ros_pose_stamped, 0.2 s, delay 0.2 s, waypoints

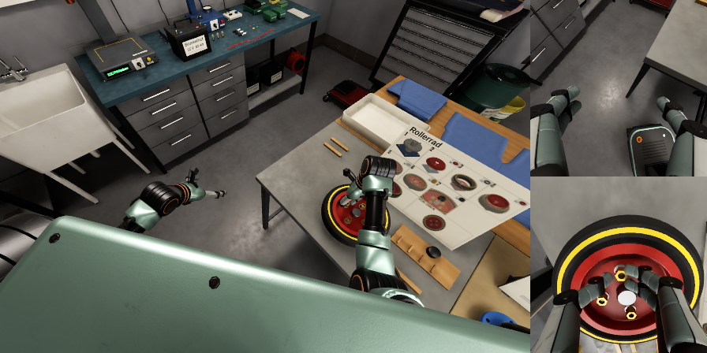R 485 -223 102, 0 0 -100, 68 -73 0, 15, tips 0 -16 145, 12 16 146, -12 16 146. L 403 300 151, 60 -11 -79, -18 -98 0, 107, tips 0 63 145, 12 -61 147, -12 -62 147. Base. Camera 119 17 797, 50 12 -86, 23 -97 0
right_pose: {position: {x: 0.4852, y: -0.2233, z: 0.1015}, orientation: {x: 0.930, y: 0.368, z: 0.000, w: 0.000}}
right_gripper: {position: 0.0147}
right_thumb: {thumb_x: 0.0000, thumb_y: -0.0163, thumb_z: 0.1453}
right_index: {index_x: 0.0115, index_y: 0.0155, index_z: 0.1463}
right_middle: {middle_x: -0.0115, middle_y: 0.0155, middle_z: 0.1462}
left_pose: {position: {x: 0.4027, y: 0.3005, z: 0.1506}, orientation: {x: 0.942, y: -0.083, z: 0.323, w: 0.030}}
left_gripper: {position: 0.1071}
left_thumb: {thumb_x: 0.0000, thumb_y: 0.0628, thumb_z: 0.1455}
left_index: {index_x: 0.0115, index_y: -0.0613, index_z: 0.1469}
left_middle: {middle_x: -0.0115, middle_y: -0.0616, middle_z: 0.1467}
base: {forward: 0.0000, left: 0.0000, turn_left: 0.000}

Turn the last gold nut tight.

right_pose: {position: {x: 0.4837, y: -0.2257, z: 0.1015}, orientation: {x: 0.679, y: 0.734, z: -0.001, w: 0.001}}
right_gripper: {position: 0.0160}
right_thumb: {thumb_x: 0.0000, thumb_y: -0.0171, thumb_z: 0.1453}
right_index: {index_x: 0.0115, index_y: 0.0154, index_z: 0.1458}
right_middle: {middle_x: -0.0115, middle_y: 0.0165, middle_z: 0.1462}
left_pose: {position: {x: 0.4023, y: 0.2998, z: 0.1509}, orientation: {x: 0.942, y: -0.080, z: 0.324, w: 0.033}}
left_gripper: {position: 0.1069}
left_thumb: {thumb_x: 0.0000, thumb_y: 0.0629, thumb_z: 0.1454}
left_index: {index_x: 0.0115, index_y: -0.0613, index_z: 0.1467}
left_middle: {middle_x: -0.0115, middle_y: -0.0622, middle_z: 0.1460}
base: {forward: 0.0001, left: -0.0001, turn_left: 0.000}
